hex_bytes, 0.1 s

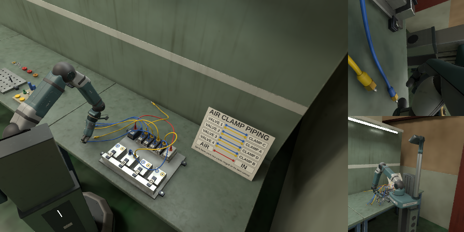R -474 1122 895, -53 85 -3, 6 0 -100, 16, tips 17 25 107, 17 69 108, 7 43 75. Base. Camera 1156, 6 70 72, 100 -9 0

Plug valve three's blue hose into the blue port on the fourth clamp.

836803877800800800D5A800800800800800800800800800800800800
